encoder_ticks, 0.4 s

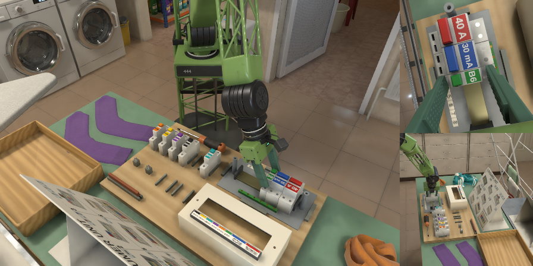R joints -10 41 104 45 24 95, 897 220 87, 24 34 -91, 82 -57 0, 58. Torso joints 581. Base. Camera 1437 62 720, -75 -5 -66, -4 100 -3
1934,2512,3227,2565,2327,3129,58,581,0,0,2048

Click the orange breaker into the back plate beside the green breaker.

1942,2481,3225,2508,2357,3185,58,581,0,0,2048
